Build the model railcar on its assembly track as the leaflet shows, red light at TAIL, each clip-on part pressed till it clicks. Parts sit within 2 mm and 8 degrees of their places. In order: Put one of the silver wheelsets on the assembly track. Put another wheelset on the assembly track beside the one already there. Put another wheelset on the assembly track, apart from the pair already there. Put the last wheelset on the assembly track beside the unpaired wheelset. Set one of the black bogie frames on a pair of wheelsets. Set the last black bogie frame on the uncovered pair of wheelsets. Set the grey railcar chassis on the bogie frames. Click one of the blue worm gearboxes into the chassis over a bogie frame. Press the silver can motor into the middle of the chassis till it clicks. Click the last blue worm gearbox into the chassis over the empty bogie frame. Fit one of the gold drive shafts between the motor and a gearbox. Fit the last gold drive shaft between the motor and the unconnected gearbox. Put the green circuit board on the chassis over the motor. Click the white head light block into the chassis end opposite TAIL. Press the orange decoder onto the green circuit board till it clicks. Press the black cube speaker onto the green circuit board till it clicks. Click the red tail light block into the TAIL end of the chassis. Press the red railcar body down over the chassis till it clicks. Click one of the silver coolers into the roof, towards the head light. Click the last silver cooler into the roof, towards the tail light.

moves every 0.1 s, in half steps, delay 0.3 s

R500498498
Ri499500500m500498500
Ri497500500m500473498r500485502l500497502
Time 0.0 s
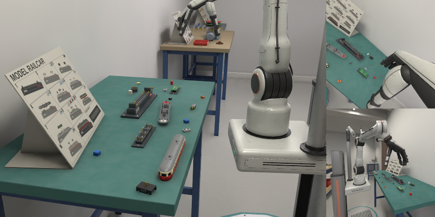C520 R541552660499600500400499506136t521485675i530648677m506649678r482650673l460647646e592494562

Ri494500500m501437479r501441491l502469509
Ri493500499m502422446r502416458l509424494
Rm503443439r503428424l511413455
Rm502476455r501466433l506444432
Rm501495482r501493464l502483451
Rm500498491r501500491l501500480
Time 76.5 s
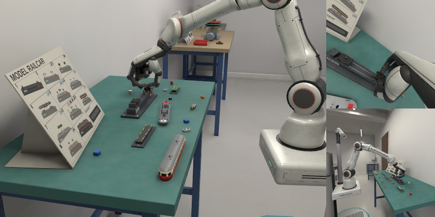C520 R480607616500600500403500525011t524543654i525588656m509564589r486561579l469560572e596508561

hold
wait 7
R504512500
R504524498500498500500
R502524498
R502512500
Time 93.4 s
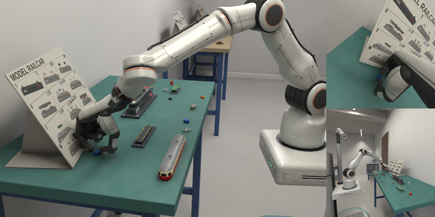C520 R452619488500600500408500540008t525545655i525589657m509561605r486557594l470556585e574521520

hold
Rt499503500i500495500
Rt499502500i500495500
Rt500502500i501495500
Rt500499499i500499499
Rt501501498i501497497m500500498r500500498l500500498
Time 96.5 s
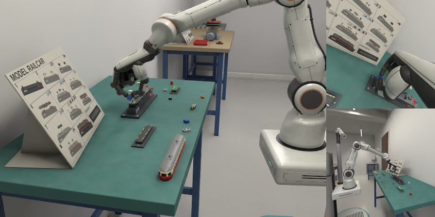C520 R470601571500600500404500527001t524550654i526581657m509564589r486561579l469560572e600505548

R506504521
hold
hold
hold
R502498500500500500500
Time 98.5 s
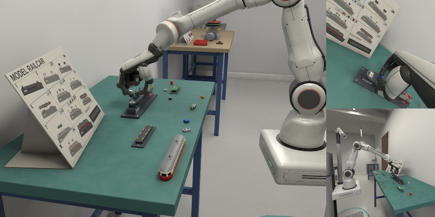C520 R473606581500600500403500525001t524550654i526581657m509564589r486561579l469560572e599505550

hold
R502500500
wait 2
Rt502509496i502492496m500500501r500500501l501499501
R502500498t502516493i503485493m500499502r500499502l501499502
R504504500t503523488i504479487
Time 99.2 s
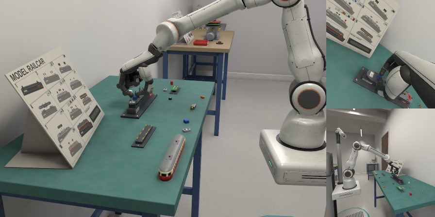C520 R473606581500600500403500525001t524550654i526581657m509564589r486561579l469560572e599505550

R504506500i504478487m501500500r499500500
R506510499t504523488m500501499r500501499l500501499
R506514499m500501498r500501498
R506518499
R506520499
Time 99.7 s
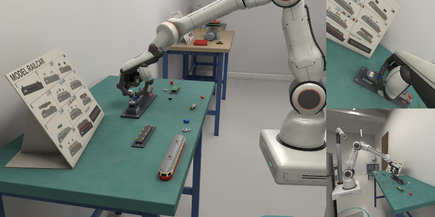C520 R473606581499600500403500525001t524550654i527581657m510563591r485560581l469559574e599505550

R506522499
hold
hold
R506516499
R504510500
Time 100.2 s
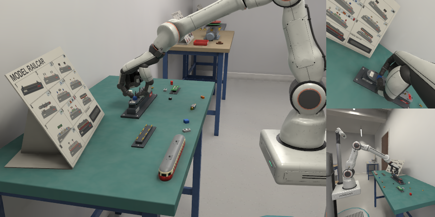C520 R473606581499600500403499525001t524550654i526581657m509564589r486561580l469560572e599505550

R502506500
R502502500
R502500500
Rt502518491i503482490
Rt501506497i501494497
Rt500499500i501500500
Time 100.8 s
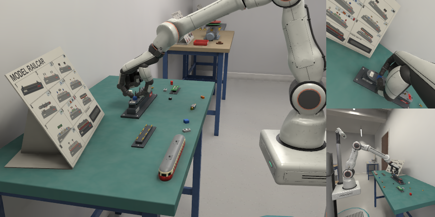C520 R473606581500600500403500525001t524550655i526581657m509564589r486561580l469560572e599505550

Rt500498500i500501500
Rt500497500i500503500
Rt500497500i499503500
Rt500496500i499507500m500499502r500499502l500499502
Rt500498500i499505500m500499508r500500505l500500504
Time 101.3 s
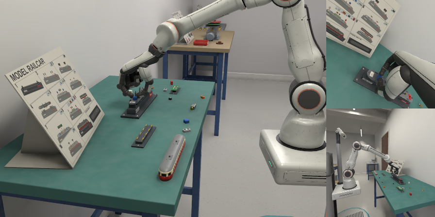C520 R473606581500600500403500525002t524549655i526582657m509564589r486561580l469560572e599505550

Ri500503499m500497511r500498505l501498505
Rm500498511r500497509l502497508
R504494500m500500508l501498505
R516480502m500500503r500499507l500500504
R533464506t500497500i499502500m500501503r500500503l500500502
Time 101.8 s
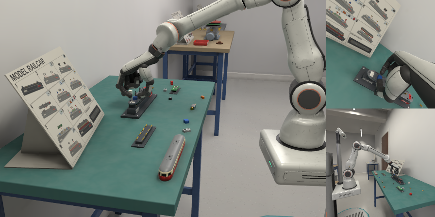C520 R473607581500600500403500525008t524545655i525588657m509562596r486560584l468559576e599505550

R562460511500502500500t500496500i499503500r500500503
R586468516500504500500l501499502
R601478519500504500500
R607486520500504498500
R607496520500504496500
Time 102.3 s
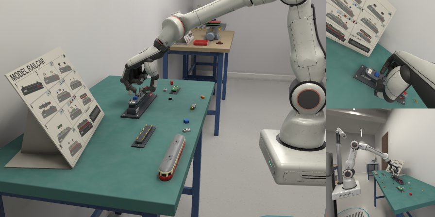C520 R480601583500600500403500526011t524543655i525590656m509562605r486557593l469556583e607503549

R607504520500504496500l500500501
R605510520500504496500
R607518520500504496500
R597528519
R582538515500502496500
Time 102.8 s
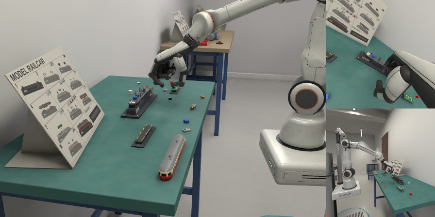C520 R511598588498600500405499530014t524541655i524591656m509562605r486557594l470556584e634501538

R555540510
R529536507500502496500
R511522505
R504508502
hold
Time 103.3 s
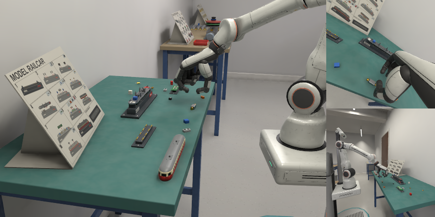C520 R531606592499600500405499532014t524541655i524591656m509562605r486557594l469556585e641503530

R500500500
hold
hold
R500500500
R498502500
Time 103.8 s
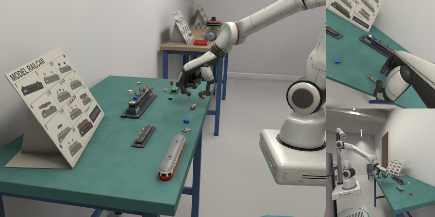C520 R532608592500600499405500533014t524541655i524591656m509562605r486557594l469556585e641503530

hold
hold
hold
R497512492500502500500
R494526485500504500500
R496536486500504500500
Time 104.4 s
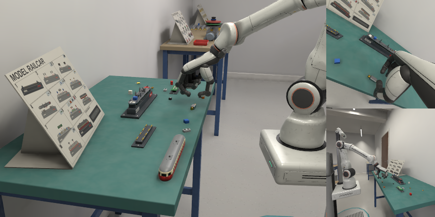C520 R532609592500600499406500533014t524541655i524591656m509562605r486557594l469556585e641503531

R500536496
R500532500
R500526500
R500518500
R502514500
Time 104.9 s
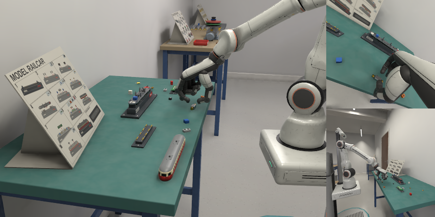C520 R531616590500600500406501535014t524541655i524591656m509562605r486557594l469556585e639502533

R502510500
R500506500
hold
Ri500501501
Rt500503500i500498501
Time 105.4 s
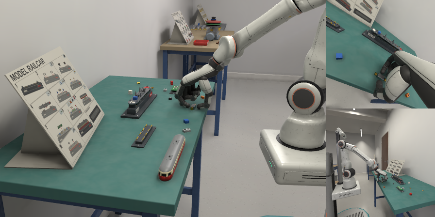C520 R531621590500600500406500535013t524541655i525591656m509562605r486557594l469556585e636502535

Rt500505500i500496501
hold
Rt500504500i500495500
Ri500495500
Rt500502500
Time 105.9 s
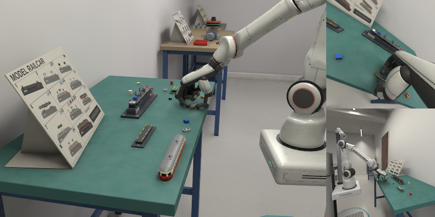C520 R531621591500600500406500535009t524545655i525588656m509562605r486557594l469556585e636502535

Rt500503500i500496501
Rt500499500i500501501
Rt500501499i500499500m499500499r500500499l501500499
Rt501503498i501497498m500500496r500500496l501500496
Rt501505498i501495498m500499495
R502496500m500500495r500500496l501501496
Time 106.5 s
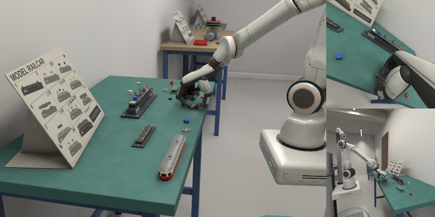C520 R531621590500600500406500535003t524547655i526583656m509562605r486557594l469556585e636502535

R500486500t501505498i501495499m500500495r500500496l501501496
R494466501t501506498m500500496r500500496
R486452502500498500500m500500496r500501496l500501497
R464440506500496500500i500495497m500500496r500501496l500501497
R441438511500496500500m500500496r500501496l500501497
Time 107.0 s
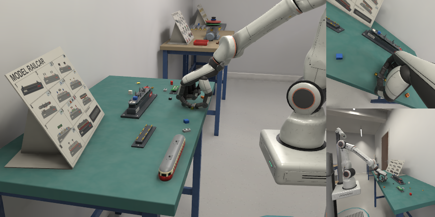C520 R531620590500600500406500535002t524549654i526582656m509562599r486557589l470557580e637502534

R419444515500496500500m500500496r500501496l500501497
R407456515500494500500
R403470515500494500500m500501497r499502498l500501498
R399476515500494502500
R399482517
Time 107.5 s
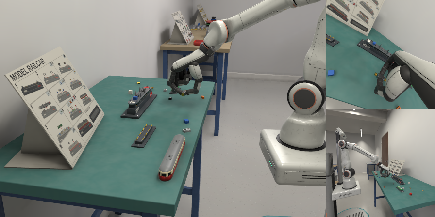C520 R519605592500600500405500532001t525549654i526581656m509562592r486558582l470558575e633501537

R399488517500496504500m500501499r500502498
R405496515500494504500
R415502514
R437506509500498504500
R458508507500498504500
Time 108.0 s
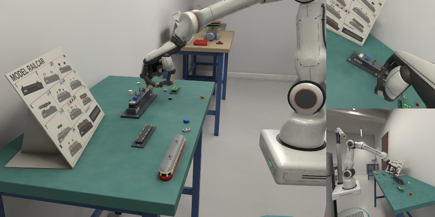C520 R492599597501600500404501528002t525549654i526581656m509563589r486560580l469559573e612502549

R482504502
R496500500
hold
hold
hold
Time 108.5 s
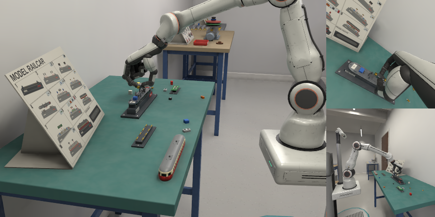C520 R476601599501600500403502525002t525549654i526581656m509564589r486561579l469559572e599506555

hold
R504498500
R504496500
hold
hold
hold
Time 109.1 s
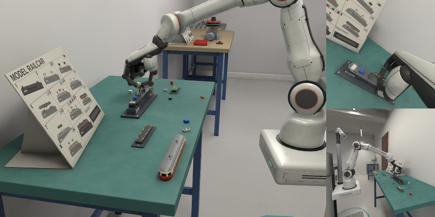C520 R477601599500600500403500525002t525549654i526581656m509564589r486561579l469559572e599505554

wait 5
R504508500500498500500
R506518499500496500500
R504522500500496500500
R502520500
R502518498
R502512498
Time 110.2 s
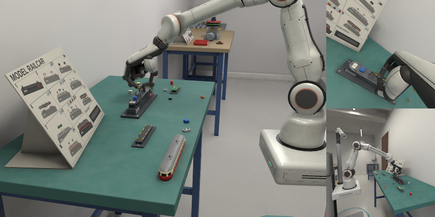C520 R477604599500600500403500523002t525549654i526581656m509564589r486561579l469559572e599506555

R502508500
R502504500
R502502500
hold
hold
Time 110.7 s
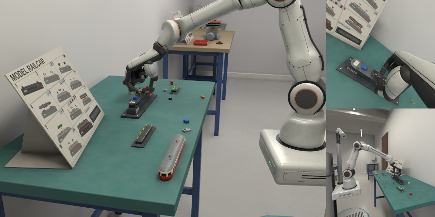C520 R477608599500600500403500523002t525549654i526582656m509564589r486561579l469559572e598506555

Rt500503499i500497499
Rt499500500i500499500
Rt500499500i500501500
Rt501498500i500502500
Rt501498500i500503500
Rt500498500i499503500
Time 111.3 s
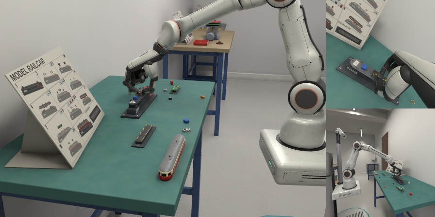C520 R477608599500600500403500523003t524548655i526582656m509564589r486561579l469559572e598506555

hold
Ri500502501m500498507r500498506l501497504
R502492500i500502501m500499508r500498505l501496505
R502482500m500499508r500497510l500499506
R502474500t500506500i500495500m500500511r500498510l501499509
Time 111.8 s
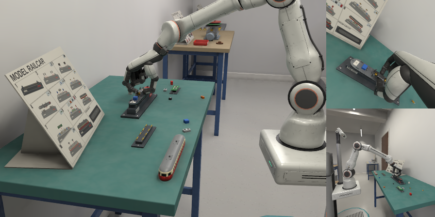C520 R477608599500600500403500523007t525546654i525585656m509564589r486561579l469559572e598506555

R502474500i500495500
R502480500i500495500l501499505
R502488498t500503500i501495500
Rt500502500i501495500
R502500500t500503500i501495500
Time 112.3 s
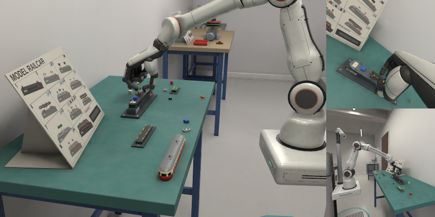C520 R477604599500600500403500523001t524549654i525583657m509561604r486557593l470556583e599506555

Rt500504500i500495500
R502504500t500504500i500496500
R502506500t500504500
R502510500t500504500
R504512502t500501499i500497499
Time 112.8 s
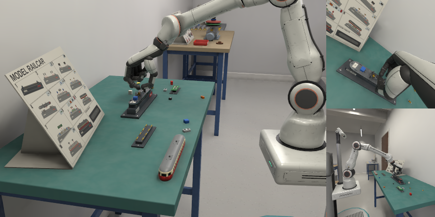C520 R477603599500600500403500523000t524554655i527577657m509562605r486557594l470555585e599506555

R508518501t501503498i501495498m500499495r500500496l501500496
R510524501t500501499i500497500
R510528499t501509496i502491496r500500496
R510530499t502517491i503484491m500500496r500500496l500501497
Rt503521488i504480488m500500495r500500496l500501496
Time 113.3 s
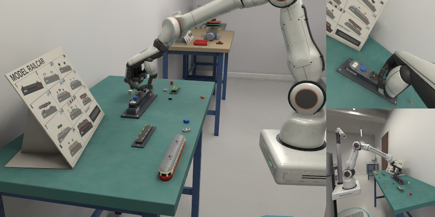C520 R477605599499600500403499523000t525557654i527574655m509561603r486557592l470556583e599506555

Rr500500496
Rt503520490m500500496r500501496l501501497
Rm500500496r499501496l501501497
R506520497m500500496r499501496l500501497
R504510498m500501497r499501497l500501497
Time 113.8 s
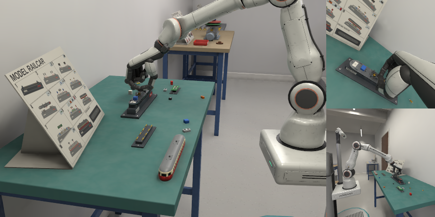C520 R477605599499600500403499523000t525558652i527573654m510561596r487557586l470557577e599506555

R502500498t503518491i503483491m500501499r500501499l500500499
R500492498t501508496i501493497m499501505r500500504l501498503
R505478491500496500500t500497500i499506501m499499506r500499505l501498508
R516462482500490500500t500487503i498516502m499500512r500499510l500498506
R536458466500484500500t500485503i498517501
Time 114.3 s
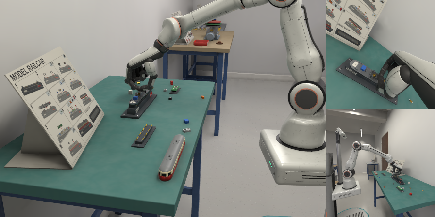C520 R477605599500600500403500523000t525558653i527572654m510562591r486558581l469558573e599506555

R556466443500476500500t500488501m500501507r500500506l500500502
R570474428500472500500l501500502
R576484421498468498500r500500502l501500502
R578494421498468498500l501500503
R580500421498468498500
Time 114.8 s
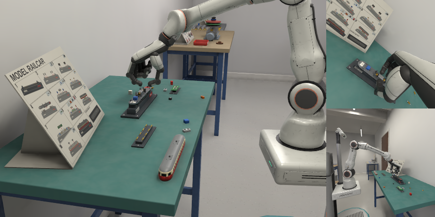C520 R486596589499600501400499508011t524543656i525590656m509562605r486557592l469556581e612502549

R579506419498468496500
R578514421498466496500
R572524425496468496500
R569536430496470496500
R550542448498476496500
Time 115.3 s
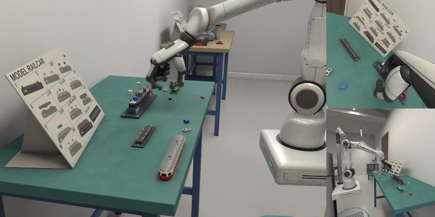C520 R505595570499600502402499482012t524542655i525591656m509562605r486557594l470556584e628501541

R531542468498486496500
R513530487498494498500
R506516497498498498500
hold
hold
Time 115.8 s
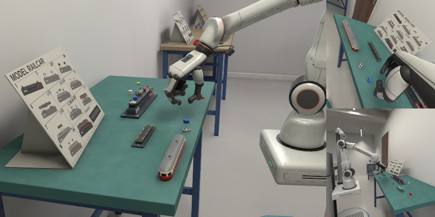C520 R520604554499600501409500459012t524542655i525591656m509562605r486557594l470556584e638502537

R500500500
hold
hold
R500500500
hold
R500500500
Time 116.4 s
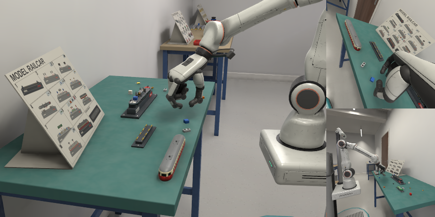C520 R520607554500600500409500459012t524542655i525591656m509562605r486557594l470556584e637502538

hold
R500500500
R500502500
R503514494500496500500
R507526487500492500500
R505534489
R504536496
R502532500
R502526500
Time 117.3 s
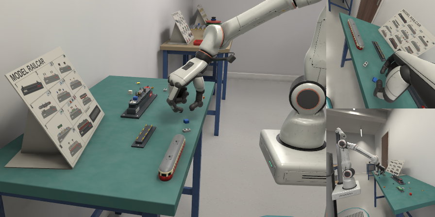C520 R521611552500600500411500455012t524542655i525591656m509562605r486557594l470556584e635502538

R500518502
R500512500
R500508500
R502506500
hold
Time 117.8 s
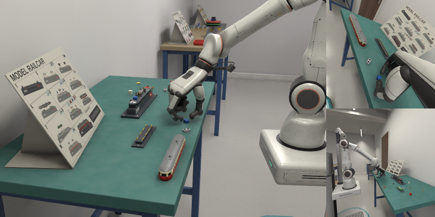C520 R521618552500600500411500455012t524542655i525591656m509562605r486557594l470556584e631501540

hold
hold
Rt500505500i500495500
hold
Rt500505500
Ri500495500
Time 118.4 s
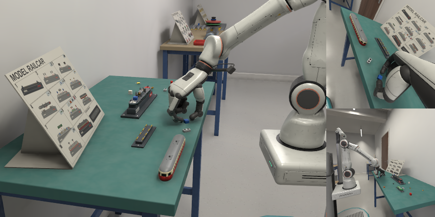C520 R521619552500600500410500455012t524543655i525591656m509562605r486557594l470556584e631501540

Rt500502500
Rt500502500i501495500
Rt500503500i501495500
Rt500504500i501495500
Rt500500499i500499499
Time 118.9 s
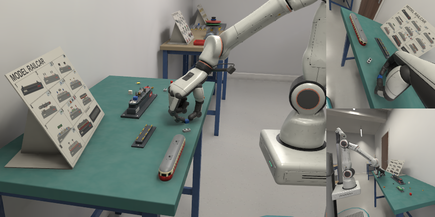C520 R521619552500600500410500455003t525549655i525584657m509562605r486557594l470556584e631501540

Rt500502498i500498498m500500498r500501498l500500499
R500498502t500503498i500497498m500500496r500500496l500500496
R500490502t500504498i500496498m500500495r500500496
R498476502500502500500t501504499m500500495r500500496l501501496
R497460506500506500500t501505498i501495498m500500496r500500496l501501496
